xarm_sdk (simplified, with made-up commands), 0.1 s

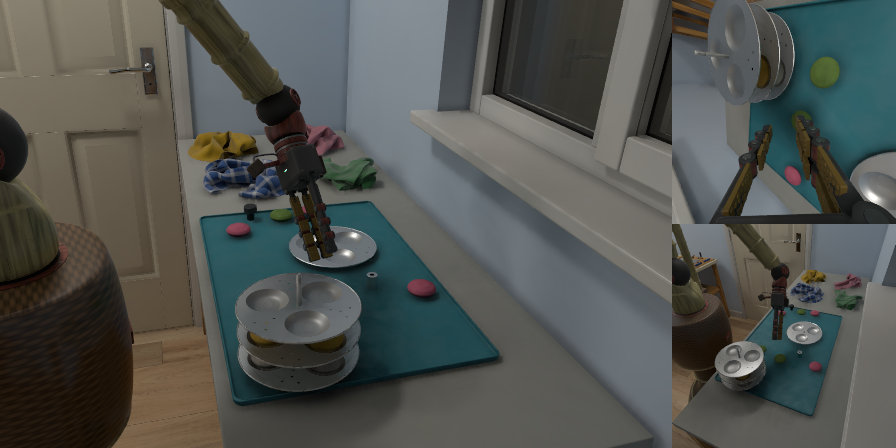R 533 -133 124, 3 -64 -77, -4 77 -64, 36. Base. Camera 94 -964 617, 44 79 -43, 88 -48 3
arm.set_servo_cartesian([533.1, -133.1, 123.8, -140.0, -0.2, -177.4])
arm.set_gripper_position(232)
base.move(0.0, 0.0, 0.0)

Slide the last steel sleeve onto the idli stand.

arm.set_servo_cartesian([557.5, -133.4, 121.3, -148.9, 0.0, -177.9])
base.move(-0.1, 0.2, 0.0)
